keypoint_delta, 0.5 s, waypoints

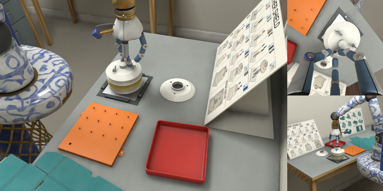R -68 492 683, 1 100 -1, 19 1 98, 21, tips 0 -19 147, 15 9 146, -16 9 147. Base. Camera 614, -4 69 72, 100 6 0

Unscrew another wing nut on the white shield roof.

R490501517462500530535499468t500500500i500500500m500500500 B500500500
